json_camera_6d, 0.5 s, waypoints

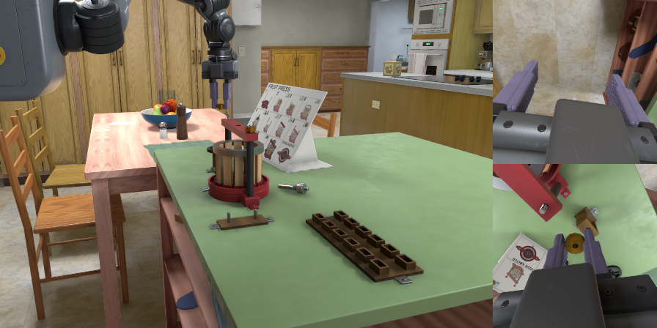R -74 -172 1231, 0 96 26, -98 -5 19, 25. L -702 -275 1310, 0 96 27, 99 -5 15, 94. Base. Camera 380, 0 -96 -27
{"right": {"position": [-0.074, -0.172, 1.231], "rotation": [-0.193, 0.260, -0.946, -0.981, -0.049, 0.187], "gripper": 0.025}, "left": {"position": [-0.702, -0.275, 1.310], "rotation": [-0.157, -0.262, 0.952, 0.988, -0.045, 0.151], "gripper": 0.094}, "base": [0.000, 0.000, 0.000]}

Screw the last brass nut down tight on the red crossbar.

{"right": {"position": [-0.051, -0.169, 1.166], "rotation": [0.063, 0.257, -0.964, -0.998, 0.014, -0.062], "gripper": 0.000}, "left": {"position": [-0.701, -0.275, 1.310], "rotation": [-0.157, -0.262, 0.952, 0.988, -0.044, 0.151], "gripper": 0.094}, "base": [0.000, 0.000, 0.000]}
